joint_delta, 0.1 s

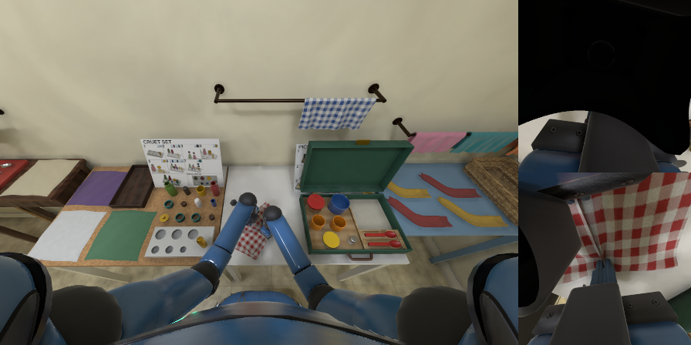R joints -25 4 89 0 -91 -25, 448 -51 15, 0 1 -100, 77 -64 -1, 2. L joints -22 14 76 0 -88 -107, 511 48 14, 0 0 -100, -77 64 0, 10. Torso joints 746. Base. Head 0 50. Camera 150 0 887, 62 0 -78, 0 -100 0

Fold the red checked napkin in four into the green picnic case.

R500500500500500500498 L500499501499503501507 B500500500 E499500
